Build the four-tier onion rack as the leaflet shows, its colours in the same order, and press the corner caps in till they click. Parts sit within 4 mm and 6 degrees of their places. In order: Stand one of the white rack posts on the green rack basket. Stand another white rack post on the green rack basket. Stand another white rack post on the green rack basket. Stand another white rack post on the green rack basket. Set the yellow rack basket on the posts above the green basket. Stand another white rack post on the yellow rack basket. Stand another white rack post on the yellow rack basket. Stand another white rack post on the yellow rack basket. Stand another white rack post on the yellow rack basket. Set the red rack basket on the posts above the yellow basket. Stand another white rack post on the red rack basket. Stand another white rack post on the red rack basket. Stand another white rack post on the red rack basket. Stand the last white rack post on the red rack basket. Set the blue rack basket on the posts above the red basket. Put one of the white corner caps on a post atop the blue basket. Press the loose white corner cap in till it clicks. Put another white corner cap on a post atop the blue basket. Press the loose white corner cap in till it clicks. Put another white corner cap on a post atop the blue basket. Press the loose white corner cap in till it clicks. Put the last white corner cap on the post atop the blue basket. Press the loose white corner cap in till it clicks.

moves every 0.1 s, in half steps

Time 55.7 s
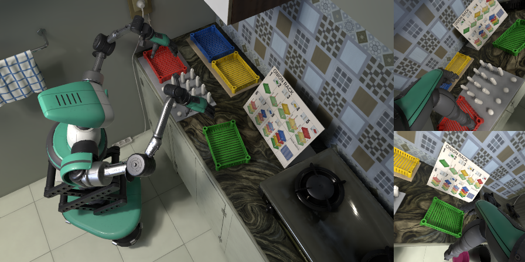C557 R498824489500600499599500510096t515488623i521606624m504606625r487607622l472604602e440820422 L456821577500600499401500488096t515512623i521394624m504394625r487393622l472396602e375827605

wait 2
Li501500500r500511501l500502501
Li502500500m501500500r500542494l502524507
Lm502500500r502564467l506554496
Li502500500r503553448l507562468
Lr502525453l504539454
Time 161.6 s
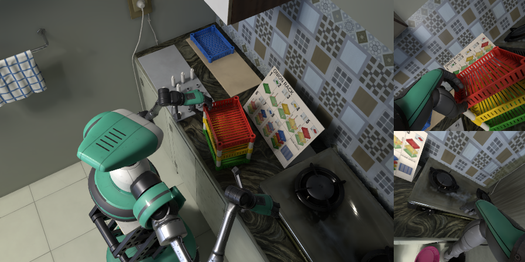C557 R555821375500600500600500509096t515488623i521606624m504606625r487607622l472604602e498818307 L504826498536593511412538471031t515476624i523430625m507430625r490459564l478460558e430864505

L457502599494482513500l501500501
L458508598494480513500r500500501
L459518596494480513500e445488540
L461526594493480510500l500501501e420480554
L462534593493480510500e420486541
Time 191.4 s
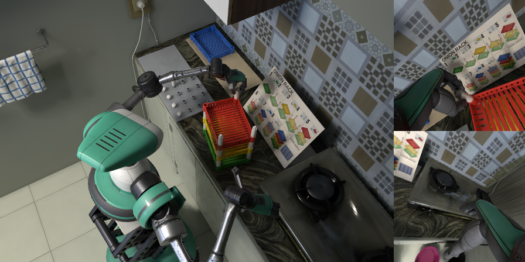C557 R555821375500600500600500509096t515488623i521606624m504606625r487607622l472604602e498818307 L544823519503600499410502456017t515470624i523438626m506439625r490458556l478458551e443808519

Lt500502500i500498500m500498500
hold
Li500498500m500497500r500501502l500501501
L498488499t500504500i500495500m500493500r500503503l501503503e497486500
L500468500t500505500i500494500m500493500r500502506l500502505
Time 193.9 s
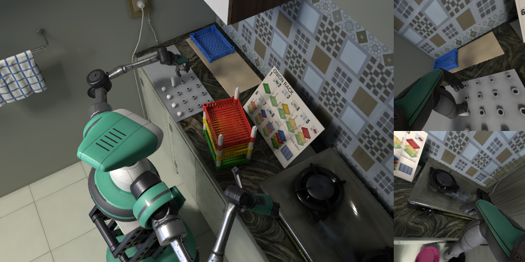C557 R555821375500600500600500509096t515488623i521606624m504606625r487607622l472604602e498818307 L476850575501600500436501423032t515477624i523430625m507430625r490460566l479461559e381818532

L431550559500488500500
L434548556502488501500
L446546545500490503500
L469542527
L486530512500498500500
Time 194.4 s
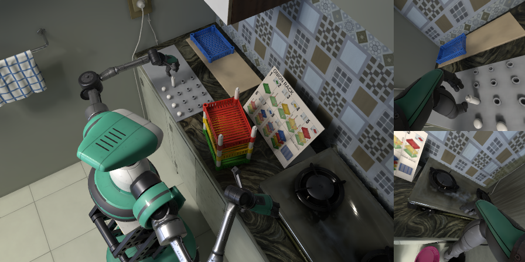C557 R555821375500600500600500509096t515488623i521606624m504606625r487607622l472604602e498818307 L463862585500600500442500418032t515477624i523430625m507430625r490460566l479461559e372818529

hold
hold
hold
hold
hold
L500516500
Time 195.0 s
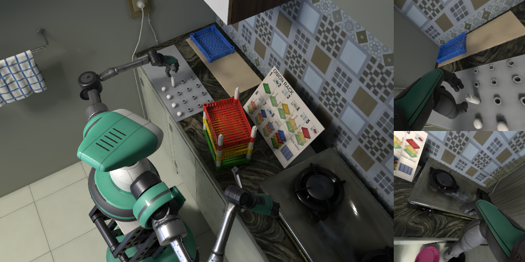C557 R555821375500600500600500509096t515488623i521606624m504606625r487607622l472604602e498818307 L463863586500600501442501418032t515477624i523430625m507430625r490460566l479461559e371818529

L500532500t500498500i500502500m500502500
L500546500t500497500
L500550500t500499500i500502500m500502500
L500546500t500495500i500505500m500505500
L500534500t500491500i500505500m500505500
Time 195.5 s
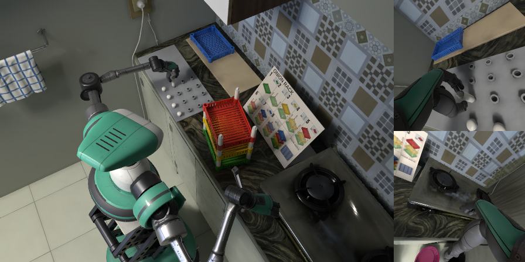C557 R555821375500600500600500509096t515488623i521606624m504606625r487607622l472604602e498818307 L463875586500600500442500418024t515473624i524434626m507434625r490460566l479461559e371820529

L500518500i500505500m500505500
Lt500497500i500506500m500505500
Lt500501500i500501500m500501500
Lt501495498i499504498m499503498r500500499l500500499
Lt502486496i499505498m499504498r500500497l501500497
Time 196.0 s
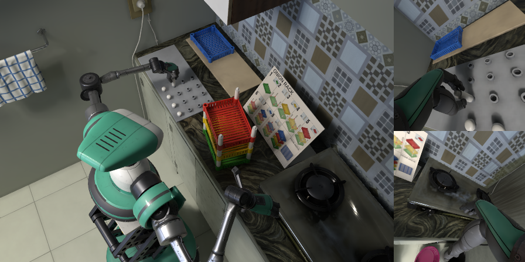C557 R555821375500600500600500509096t515488623i521606624m504606625r487607622l472604602e498818307 L462876586500600500442500418015t515468624i523438625m506438625r490460565l478461559e371821529

L500496500t502483494i499507497m499506497
L500476500t502485495i499507498r500500497
L501452496i499509497m500507497r500500497l501499497
L507428483500502500500t501487496
L519414467500504500500r500500497
